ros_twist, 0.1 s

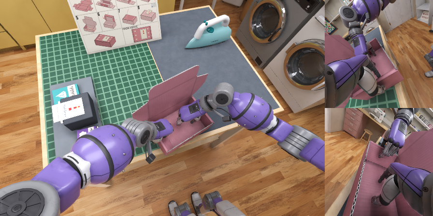R 430 10 17, 1 1 -100, 11 99 1, 28, tips 15 17 124, 15 77 126, 6 44 74, -10 40 66. L 389 142 52, -1 6 -100, -27 96 6, 14, tips 15 -25 123, 16 -64 124, 6 -44 72, -10 -40 63. Base. Camera 222 236 719, 40 -19 -90, -32 -95 6

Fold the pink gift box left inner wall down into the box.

right_twist: {linear: {x: 0.000, y: 0.000, z: 0.000}, angular: {x: 0.00, y: 0.00, z: 0.00}}
right_gripper: {position: 0.033}
right_thumb: {thumb_x: 0.000, thumb_y: 0.000, thumb_z: 0.000}
right_index: {index_x: 0.000, index_y: 0.000, index_z: 0.000}
right_middle: {middle_x: 0.000, middle_y: 0.000, middle_z: 0.000}
right_ring: {ring_x: 0.000, ring_y: 0.000, ring_z: 0.000}
left_twist: {linear: {x: -0.006, y: 0.012, z: -0.016}, angular: {x: 0.25, y: 0.07, z: -0.01}}
left_gripper: {position: 0.000}
left_thumb: {thumb_x: -0.006, thumb_y: -0.036, thumb_z: -0.006}
left_index: {index_x: 0.004, index_y: 0.039, index_z: -0.012}
left_middle: {middle_x: 0.001, middle_y: 0.000, middle_z: -0.017}
left_ring: {ring_x: 0.000, ring_y: -0.010, ring_z: -0.006}
cmd_vel: {linear: {x: 0.000, y: 0.000}, angular: {z: 0.00}}
